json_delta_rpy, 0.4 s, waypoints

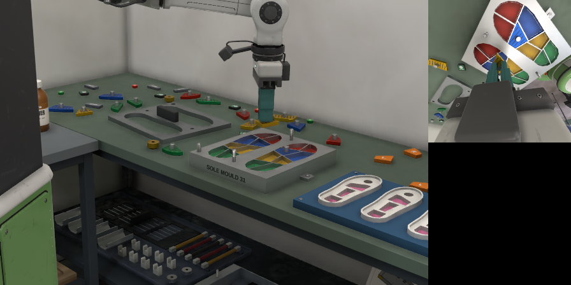R 695 -210 98, 0 0 -100, -94 -34 0, 10. Base. Camera -705 -481 531, 91 25 -33, 27 -96 1

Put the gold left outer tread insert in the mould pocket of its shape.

{"arm": {"position": {"x": -29.1, "y": 54.7, "z": -26.5}, "rotation": {"roll": 0.2, "pitch": 0.0, "yaw": 2.3}, "grip": 0.00}, "base": {"forward": 0.1, "left": -0.1, "turn_left": 0.0}}
